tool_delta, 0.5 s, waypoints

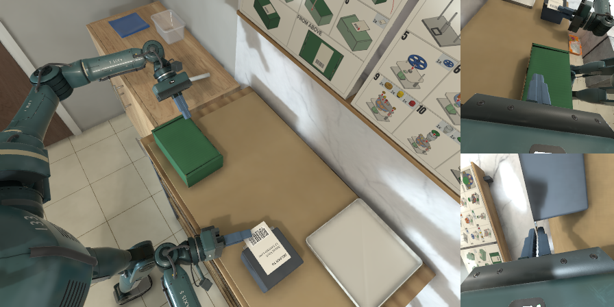R 60 729 199, 95 7 30, -6 100 -4, 6. L -122 673 561, 46 61 -64, -81 0 -58, 0. Base. Camera 815, 2 85 53, 100 -2 0

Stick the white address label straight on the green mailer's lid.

R500500499500499500494 L500500500 B500500500
